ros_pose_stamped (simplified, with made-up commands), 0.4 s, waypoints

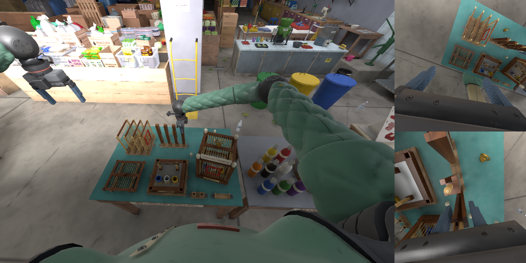R 795 27 957, 0 0 -100, 99 -16 0, 40. L 675 491 1339, 0 0 -100, 0 -100 0, 110. Base. Head -7 49. Camera 144 -3 1680, 65 -8 -76, -12 -99 0
right_pose: {position: {x: 0.7953, y: 0.0268, z: 0.9574}, orientation: {x: 0.763, y: 0.647, z: -0.001, w: 0.000}}
right_gripper: {position: 0.0396}
left_pose: {position: {x: 0.6753, y: 0.4910, z: 1.3390}, orientation: {x: 1.000, y: 0.000, z: -0.001, w: 0.001}}
left_gripper: {position: 0.1100}
base: {forward: 0.0000, left: 0.0000, turn_left: 0.000}
head: {pan: -0.120, tilt: 0.849}

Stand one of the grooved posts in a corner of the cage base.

right_pose: {position: {x: 0.7965, y: 0.0256, z: 0.9578}, orientation: {x: 0.763, y: 0.647, z: -0.001, w: 0.000}}
left_pose: {position: {x: 0.6759, y: 0.4909, z: 1.3387}, orientation: {x: 1.000, y: 0.000, z: -0.002, w: 0.000}}
base: {forward: 0.0000, left: -0.0002, turn_left: 0.000}
head: {pan: -0.117, tilt: 0.849}
